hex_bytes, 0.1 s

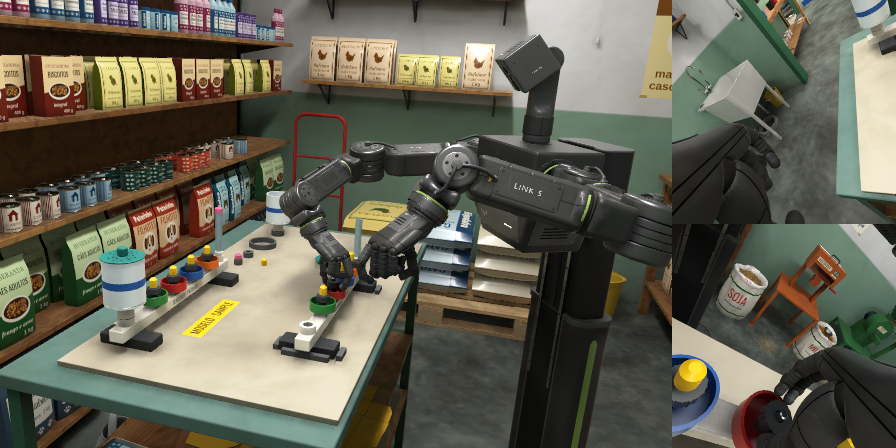R 22 493 1244, 1 100 0, 84 -1 -55, 36, tips 13 15 105, 20 63 105, 6 64 106, -8 33 55, -17 33 50. L 95 334 844, 0 100 1, 91 -1 41, 28, tips 13 -11 90, 13 -68 92, 5 -37 62, -9 -34 55, -18 -33 50. Base. Camera 598, 1 28 96, 100 -5 0

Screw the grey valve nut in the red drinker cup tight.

80080080080080080097B8008288018007E08008007DA800800800800800800800800800800800800800A4F800800800800800800800800800800800800800800800800800800
